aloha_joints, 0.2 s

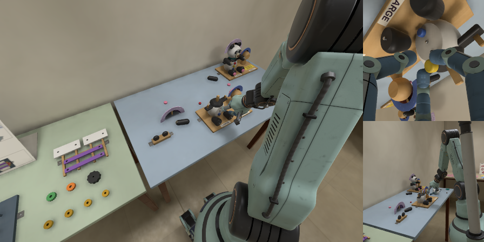R joints 51 15 129 82 28 -136, 349 -301 123, 54 -6 -84, 83 22 51, 20, tips 0 -18 145, 16 8 146, -15 8 146. Torso joints 273. Base. Head -31 52. Camera 37 172 675, 53 -32 -79, -51 -86 0
[0.890, 0.269, 2.259, 1.438, 0.486, -2.375, 0.14, 0.000, -0.018, 0.145, 0.016, 0.008, 0.146, -0.015, 0.008, 0.146, 0.273, 0.000, 0.000, 0.000, -0.540, 0.908]

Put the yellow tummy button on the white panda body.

[0.901, 0.404, 2.262, 1.696, 0.546, -2.504, 0.13, 0.000, -0.018, 0.145, 0.015, 0.008, 0.145, -0.014, 0.009, 0.145, 0.273, 0.000, 0.000, 0.000, -0.539, 0.908]
